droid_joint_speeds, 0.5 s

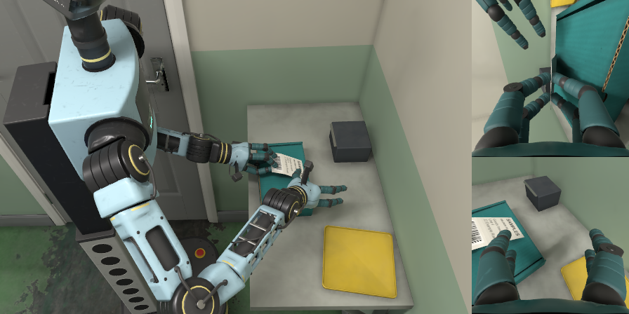R joints 23 54 -50 111 42 -30 92, 521 -129 150, 62 53 -57, 71 -69 13, 112, tips 18 -66 131, 19 66 131, -19 66 131, -19 -66 131. L joints -28 -5 -36 110 -68 -29 52, 425 -1 126, 93 -13 -34, -34 5 -94, 0, tips 18 7 130, 19 -6 130, -19 -6 131, -19 7 130. Torso joints 844. Base. Camera 235 -720 1051, 7 63 -77, 98 -17 -5

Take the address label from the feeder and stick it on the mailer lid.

[-0.03, -0.40, -0.06, -0.13, -0.41, -0.14, 0.16, 0.00, 0.000, 0.000, 0.000, 0.000, 0.000, 0.000, 0.000, 0.000, 0.000, 0.000, 0.000, 0.000, 0.12, -0.01, -0.03, 0.08, 0.69, -0.51, -0.61, 1.00, -0.001, 0.004, 0.000, 0.000, -0.002, 0.002, 0.000, -0.004, 0.002, 0.000, 0.003, 0.000, 0.002, 0.000, 0.000, 0.000]
